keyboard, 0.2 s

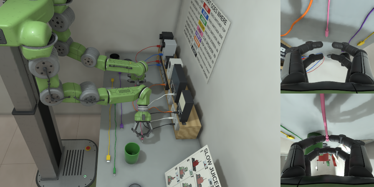R 100 1007 728, 4 74 -67, 100 -1 6, 6, tips 18 -10 130, 18 12 130, -18 6 129, -18 -5 129. L 57 994 1216, -5 83 55, -100 0 -8, 20, tips 18 18 131, 18 -18 131, -18 -18 130, -18 18 131. Base. Camera 1070, 6 68 73, 100 -9 0

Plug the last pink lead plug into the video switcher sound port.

R> x6 L> f17 w9 i7
